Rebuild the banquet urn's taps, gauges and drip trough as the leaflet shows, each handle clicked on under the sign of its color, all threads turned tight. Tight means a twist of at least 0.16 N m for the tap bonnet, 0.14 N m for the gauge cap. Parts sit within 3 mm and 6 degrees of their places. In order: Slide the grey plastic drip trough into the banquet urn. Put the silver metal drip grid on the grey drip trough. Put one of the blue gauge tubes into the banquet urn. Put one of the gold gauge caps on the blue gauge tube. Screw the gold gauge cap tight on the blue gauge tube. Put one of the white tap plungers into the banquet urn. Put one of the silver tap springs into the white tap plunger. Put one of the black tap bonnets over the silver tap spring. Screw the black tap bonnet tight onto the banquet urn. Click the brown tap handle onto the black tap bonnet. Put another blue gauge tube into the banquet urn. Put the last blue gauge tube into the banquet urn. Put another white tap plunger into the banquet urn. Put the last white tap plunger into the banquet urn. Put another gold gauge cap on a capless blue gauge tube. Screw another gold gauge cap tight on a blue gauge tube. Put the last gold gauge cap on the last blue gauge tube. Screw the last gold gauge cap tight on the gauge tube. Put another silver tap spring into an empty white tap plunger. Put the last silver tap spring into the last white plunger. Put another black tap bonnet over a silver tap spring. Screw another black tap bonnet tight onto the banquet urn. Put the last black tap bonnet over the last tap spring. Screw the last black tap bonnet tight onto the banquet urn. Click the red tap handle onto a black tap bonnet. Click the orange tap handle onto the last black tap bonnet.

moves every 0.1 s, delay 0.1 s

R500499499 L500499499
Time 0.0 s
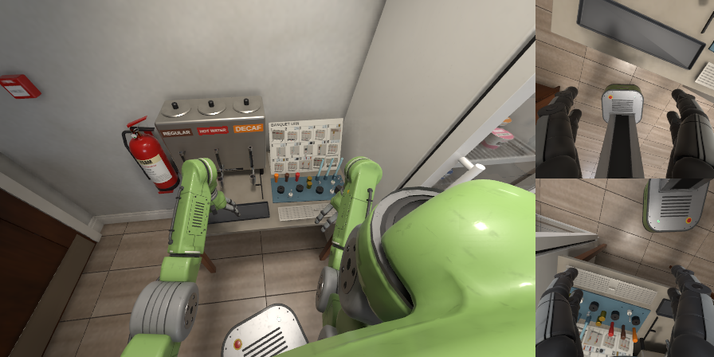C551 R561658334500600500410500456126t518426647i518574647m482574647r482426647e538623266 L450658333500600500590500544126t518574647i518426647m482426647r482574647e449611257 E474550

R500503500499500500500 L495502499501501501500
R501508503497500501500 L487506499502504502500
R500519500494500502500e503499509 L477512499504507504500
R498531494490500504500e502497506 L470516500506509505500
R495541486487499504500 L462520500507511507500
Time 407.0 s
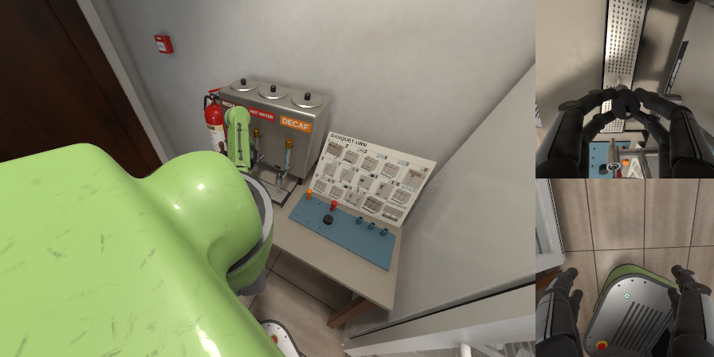C546 R570764203506599486449491415126t518426647i518574647m482574647r482426647e530638189 L474646415509599514542484589023t519520645i518481645m482482645r482521647e476607333 E558546

L500500499497459493500t499504500i500497500m500496500r500504500
L500500499495443491500i500497500
L500499499495441491500t500501500i500497500r500502500
L500499499495441491500i500499500
L500499498494440491500m500498500r500502499
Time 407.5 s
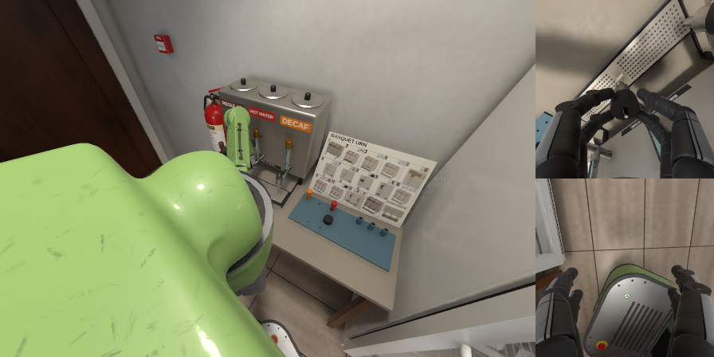C546 R570764203506599486449491415126t518426647i518574647m482574647r482426647e530638189 L474646415509598515465489593030t519524646i518477645m482478646r482525647e476604331 E558546

L500498499494440491500t500501501i500499501m500497501
L500498499494441491500t499502501i500498501
L500499499495441491500i500498501
L500499499495441491500i500498501
L500499498495440491500m500499500r500499500
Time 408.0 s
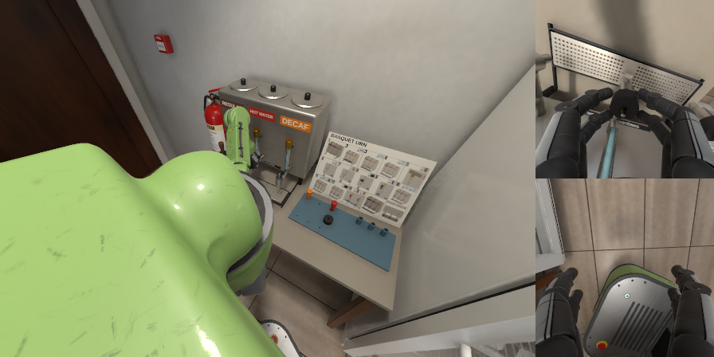C546 R570764203506599486449491415126t518426647i518574647m482574647r482426647e530638189 L474646415509598515401507513034t518525646i518476646m482475646r482527646e476599330 E558546

L500498499494441491500
L500499499494441491500
L500498499495440491500
L500499498495440491500
L500499498495442491500t500498500i500503500m500503500r500498500
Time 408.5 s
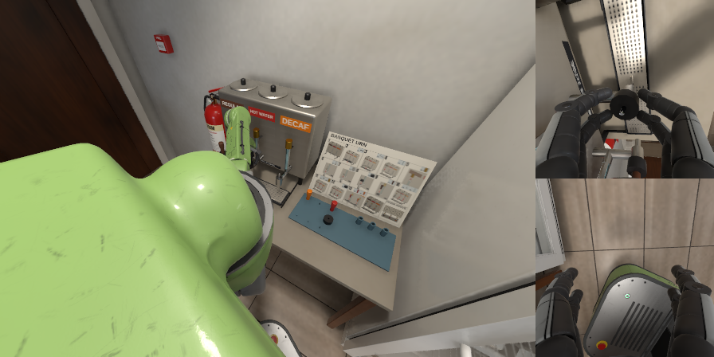C546 R570764203506599486449491415126t518426647i518574647m482574647r482426647e530638189 L474646415508598515444517419035t518525646i518474647m482474646r482526646e477593329 E558546

L499499499495449492500t500495500i500505500m500505500r500495500
L499499499496456493500i500505500
L500499499497467495500t500495500i500505500m500505500r500495500
L500498499499482497500t500499500i500501500m500501500r500499500
L499498499502513502500t500495499i500508498m500507498r500493498
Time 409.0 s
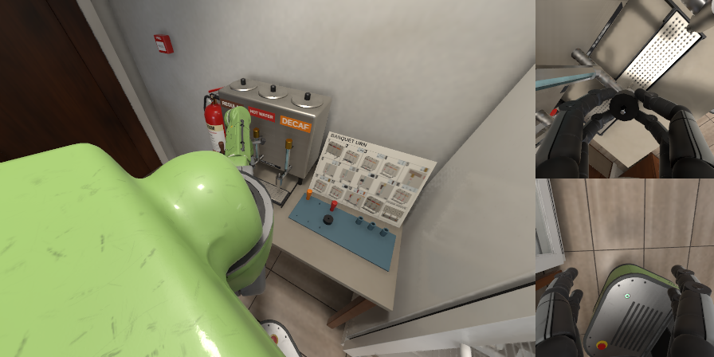C546 R570764203506599486449491415126t518426647i518574647m482574647r482426647e530638189 L474646415508599515520513403025t518520647i518479647m482479647r482521647e477588329 E558546

L499499498504541506500t500492497i500513496m500512496r500488496
L500499498505556509500t500492497i500514495m500512496r500486495
L500499499506560509500t500492497i500514494m500513495r500485495
L499498499506560509500t500492497i500515494m500515494r500484494
L499498499506560509500t500490496i500516493m500517493r500482493
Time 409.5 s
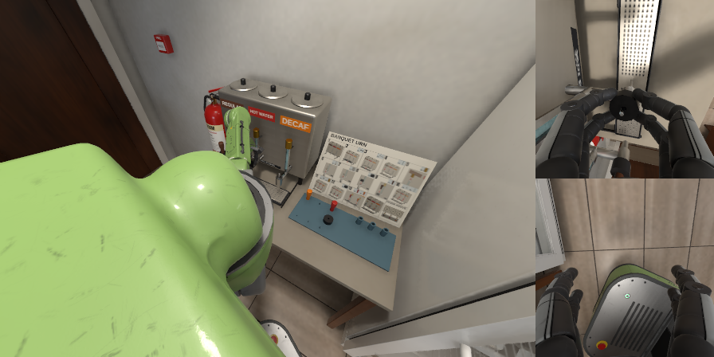C546 R570764203506599486449491415126t518426647i518574647m482574647r482426647e530638189 L474646415509598515443518420019t519518645i518482646m482481646r482519646e477592329 E558546

L500498499506559509500
L500498499506555509500m500518493
L500498499505536506500i500516494
hold
L499498499501502500500t499495499i500509498m500511496r500488496
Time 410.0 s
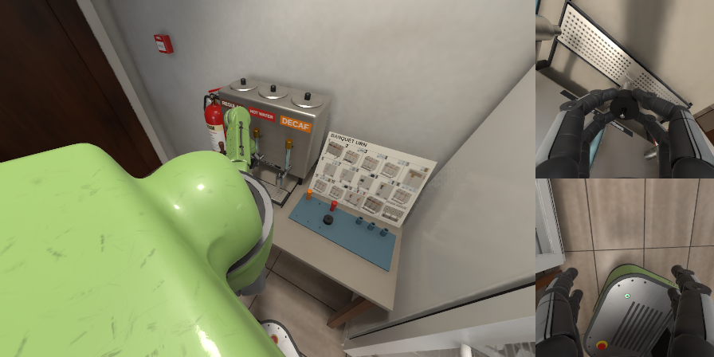C546 R570764203506599486449491415126t518426647i518574647m482574647r482426647e530638188 L474646415509599515401510491018t519517645i518483645m482482646r482519646e476596330 E558546

Lt499494498i500511497m500513494r500486494e500527504
Lt499492497i500513496m500515493r500484493e500528503
Lt499491497i500515495m500517492r500482492
hold
L500498499502504501500
L500498499504524504500
L500499499506546507500
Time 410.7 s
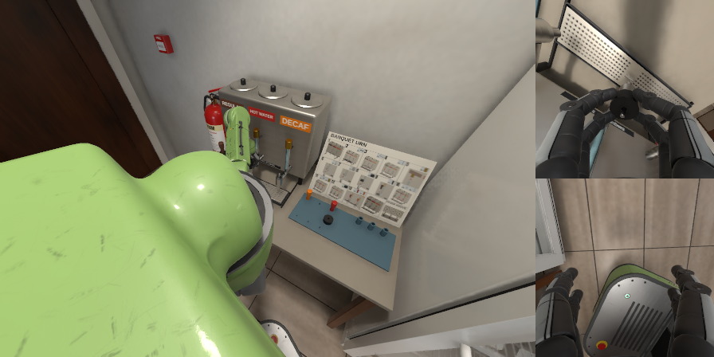C546 R570764203506599486449491415126t518426647i518574647m482574647r482426647e530638189 L474646415509599514401510493019t519517645i518482645m482482646r482519646e476596330 E558546

L499498499506557508500t499493498i501512497m501514494r501485494
L499498499507559508500t499494498i501509498m501512495r501487494
L499499499507560509500t499493497i501511497m501513494r501484493
L500499499507560509500t499491497i501513496m501515493r501482492
L500498499507559509500i501514496m501516493r501481491
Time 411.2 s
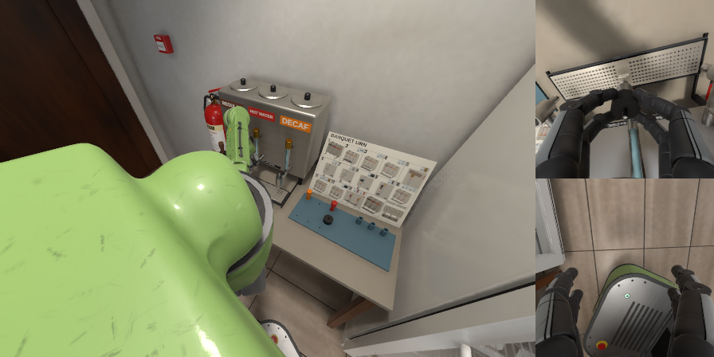C546 R570764203506599486449491415126t518426647i518574647m482574647r482426647e530638189 L474646415510599514437495577019t519518645i518483645m482482646r482519646e476600331 E558546

L500498499507558508500t499492498i501511498m501511496r501485494
L500498499507552507500t500497499i500503499m500503499r500495498
L500498499506544506500t500500499i500499500m500499501r500501500
L500498499505533504500t500501499i500498500m500498501r500501500
L500499499503519503500t500501499i500498500m500497501r500502500
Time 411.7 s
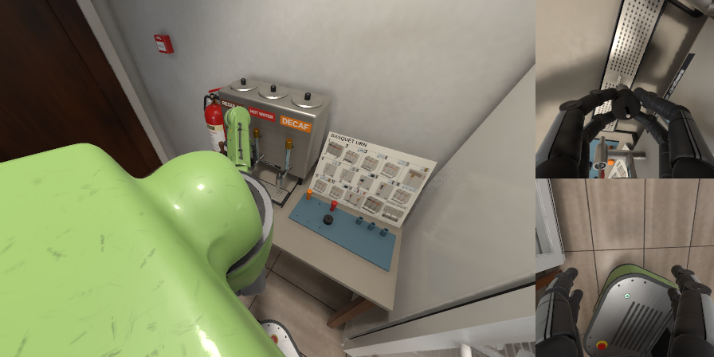C546 R570764203506599486449491415126t518426647i518574647m482574647r482426647e530638189 L474646415509599514529484595022t519520646i518482645m482483645r482520647e476605332 E558546

L500500499500488498500t500502500i500498500m500497500r500502500
L500500499496458494500t500503500i500498500m500496500r500504500
L499500499495443491500i500498500m500496500r500503500
L500499499495440491500i500498500m500498500
L500499498495440491500
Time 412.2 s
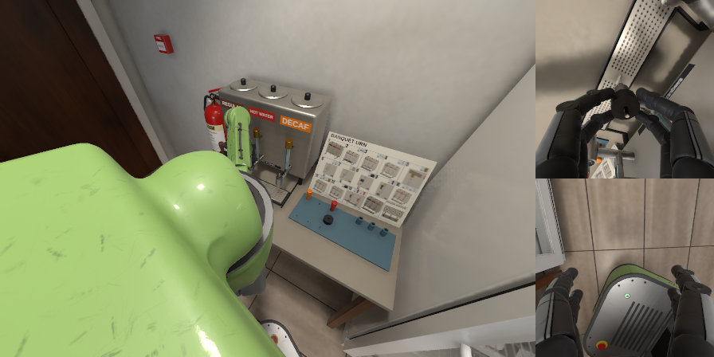C546 R570764203506599486449491415126t518426647i518574647m482574647r482426647e530638189 L474646415509599514496486599029t519523646i518478645m482478645r482524647e476603331 E558546

L500498499494441491500t499501501i500499501m500498501r500501500
L499499499494441491500t499502501i500498501
L500498499495441491500i500498501m500498501r500501500
L500499498495440491500
L500499499495441491500t500501500m500499500
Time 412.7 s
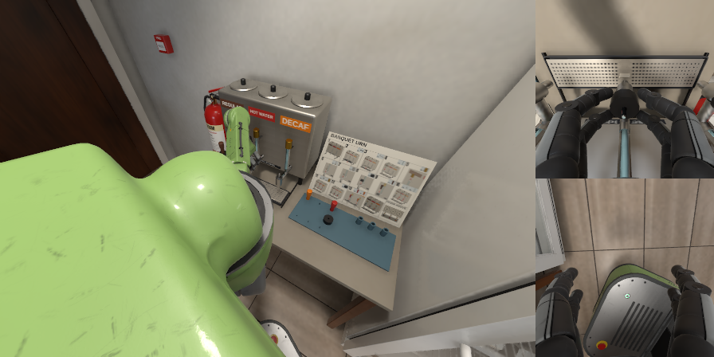C546 R570764203506599486449491415126t518426647i518574647m482574647r482426647e530638189 L474646415509598515410501544033t519525647i518476646m482475646r482525647e476598330 E558546

L499499499494441491500i500499501m500499500e500494500
L500498499494441490500e500499501
L500499499495441491500i500499500
L500499499495441491500
L500499498494440491500
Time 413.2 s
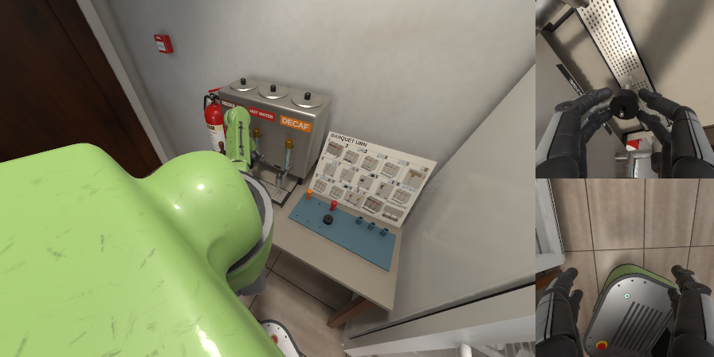C546 R570764203506599486449491415126t518426647i518574647m482574647r482426647e530638188 L474646415509598516420516442036t518526647i518474647m482474647r482526647e476595329 E558546

L500498498495442491500t500497500i500503500m500503500r500497500
L500498499496448492500t500495500i500505500m500505500r500495500
L499499499496456493500t500495500r500495500
L499499499497468495500t500495500i500505500m500505500r500495500
L500499499498482497500t500498499i500503499m500503499r500496499
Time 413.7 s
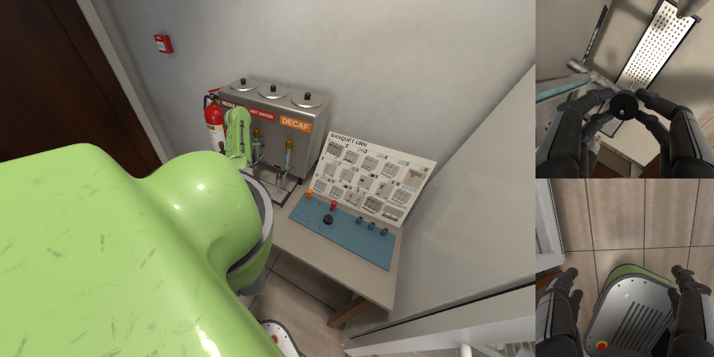C546 R570764203506599486449491415126t518426647i518574647m482574647r482426647e530638189 L474646415508598515505515401028t518522647i518478646m482478647r482522647e477590329 E558546

L500499499501512502500t500493498i500509497m500510497r500490497
L500499499504541506500t500489496i500516494m500516494r500484494
L500499499506556508500t500491497i500512496m500512496r500487495
L500498499506560509500t500492497i500513495m500513495r500486494
L500498498506560509500t500491497i500514495m500514495r500484494
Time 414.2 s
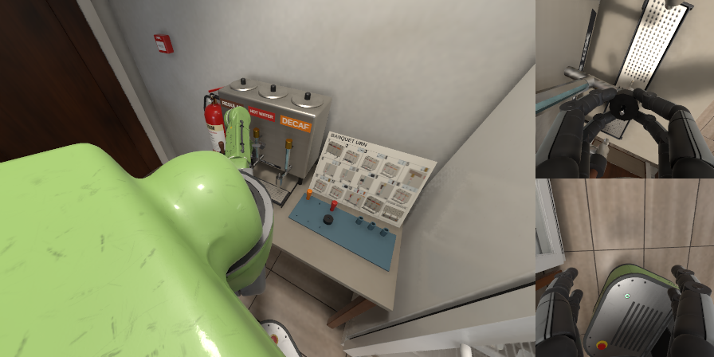C546 R570764203506599486449491415126t518426647i518574647m482574647r482426647e530638188 L474646415509598515473517405020t519518646i518481646m482482646r482519646e476591329 E558546

L500499499506559509500t499490496i500517494m500517493r500483493
L500499499506560509500r500483493
L500499498506560510500m500516493
L500499498507559509500
L500499498507559509500
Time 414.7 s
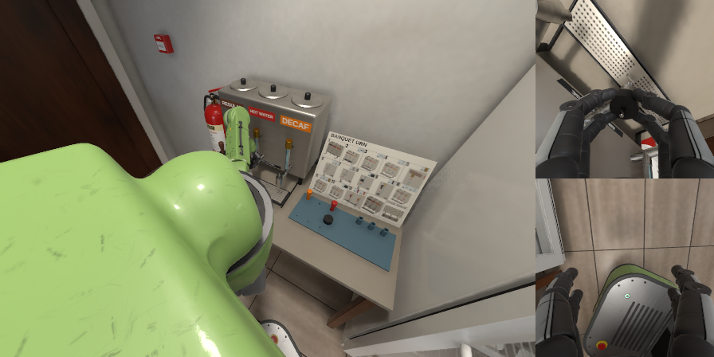C546 R570764203506599486449491415126t518426647i518574647m482574647r482426647e530638188 L474646415509599514402512481019t519517645i518482645m482483646r482518646e476596330 E558546

L500499498507559509500
L500499498507560509500
L500499499507559509500i500514495r500482492
L499500499507559509500
L499500499507560509500
